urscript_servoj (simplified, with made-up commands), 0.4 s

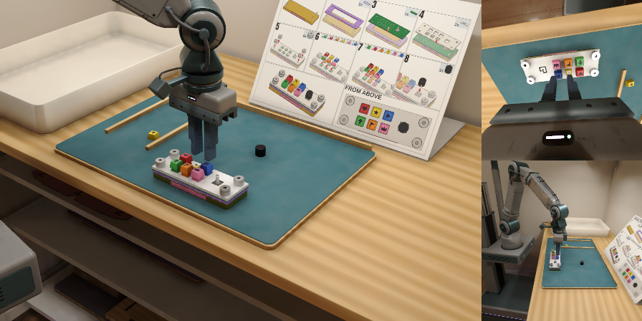R joints 22 17 -10 108 4 57 -41, 452 -227 860, -1 1 -100, -13 99 2, 20. Torso joints 345. Camera -167 -991 1428, 58 63 -52, 73 -68 0
servoj([0.3770, 0.2943, -0.1818, 1.8772, 0.0721, 0.9897, -0.7179])
rq_move(208)
set_torso([0.345])

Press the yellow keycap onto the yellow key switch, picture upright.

servoj([0.1789, 0.2549, -0.2108, 1.8861, 0.1608, 1.1118, 0.0469])
